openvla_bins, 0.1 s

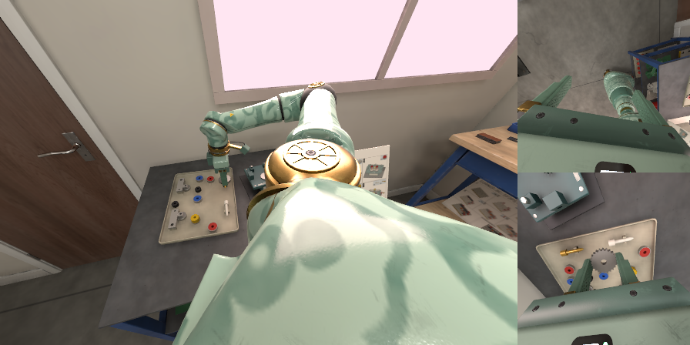R -129 20 650, -1 74 67, 19 66 -73, 43. L -496 324 -100, -1 74 67, 27 -65 71, 110. Base. Head -74 42. Camera 596, 0 -74 -67

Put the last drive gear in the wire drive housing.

141 118 136 129 127 126 75 128 128 128 128 128 128 255 128 128 128 128 128
